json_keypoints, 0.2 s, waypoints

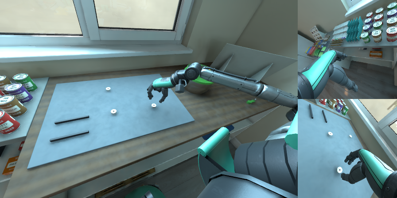R 440 -337 75, 4 2 -100, 86 50 4, 38, tips 15 21 125, 24 74 126, 6 73 125, -10 40 66, -21 40 59. L 389 428 212, 0 0 -100, -86 -51 0, 96, tips 15 12 123, 21 -106 124, 4 -106 125, -13 -107 122, -28 -104 102. Base. Head -35 35. Camera 160 -50 451, 55 -47 -70, -56 -82 11
{"right": {"points": [435.6, -339.6, 194.6, 415.2, -351.5, 73.5, 465.1, -322.5, 76.0], "thumb": [15.1, 20.8, 124.7], "index": [23.9, 73.7, 125.8], "middle": [6.0, 73.4, 125.4], "ring": [-9.6, 39.9, 65.9], "little": [-21.4, 39.5, 59.0]}, "left": {"points": [388.8, 428.9, 332.3, 338.7, 399.2, 212.4, 438.8, 457.8, 212.2], "thumb": [15.1, 12.0, 123.1], "index": [21.1, -105.7, 124.2], "middle": [4.0, -106.2, 125.3], "ring": [-12.5, -106.9, 121.5], "little": [-28.1, -104.4, 102.2]}, "base": [0.0, 0.0, 0.000], "head": [-0.605, 0.610]}

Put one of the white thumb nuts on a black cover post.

{"right": {"points": [436.3, -338.8, 180.3, 415.8, -350.7, 59.2, 465.8, -321.7, 61.7], "thumb": [15.2, 20.6, 124.7], "middle": [6.0, 73.5, 125.3], "ring": [-9.7, 39.8, 65.9], "little": [-21.2, 39.5, 59.1]}, "left": {"points": [388.9, 429.0, 332.2, 338.8, 399.2, 212.3, 438.9, 457.8, 212.0]}, "base": [0.1, 0.1, 0.000]}
